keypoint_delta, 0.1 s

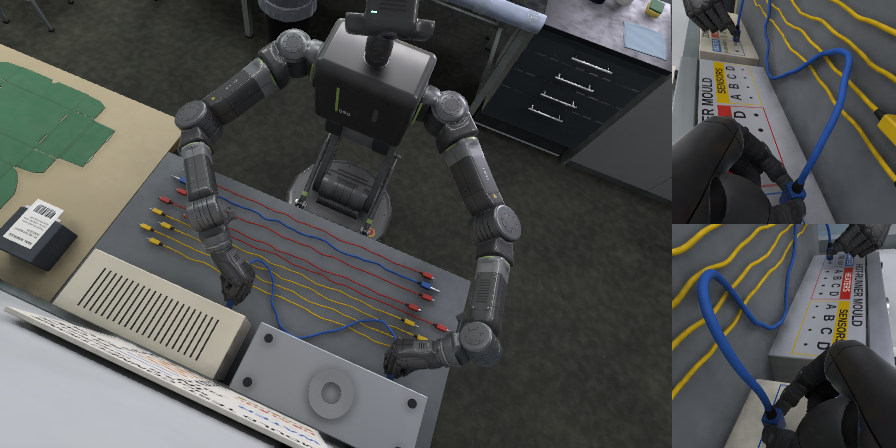R -151 893 195, -25 71 -66, 93 -2 -37, 1, tips 17 36 124, 16 59 125, 7 45 63, -10 43 56, -22 42 51. L 241 893 31, -27 80 -54, 91 3 -42, 1, tips 18 -37 124, 16 -60 125, 7 -45 63, -10 -43 56, -22 -42 51. Base. Camera 951, 11 90 41, 99 -12 0

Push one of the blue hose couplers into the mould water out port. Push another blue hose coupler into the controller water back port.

R491501487502499498494499502t502531485i505469484m500500500r500500500l501499501 L497500487497499500505500496t501471486i506531484m500500500r500500500l500500500
